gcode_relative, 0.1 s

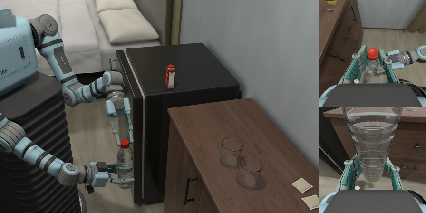R 538 60 778, 53 75 -40, 82 -57 -1, 56. L 530 65 950, 57 -51 -64, -67 -74 1, 31. Camera 1050 -658 1717, -38 72 -57, 87 49 4

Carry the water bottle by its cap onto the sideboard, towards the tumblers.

T1 G91 G1 X0.0 Y0.0 Z0.0 A0.0 B0.0 C0.0 S50.3
T2 G91 G1 X0.0 Y0.0 Z0.0 A0.0 B0.0 C0.0 S16.2
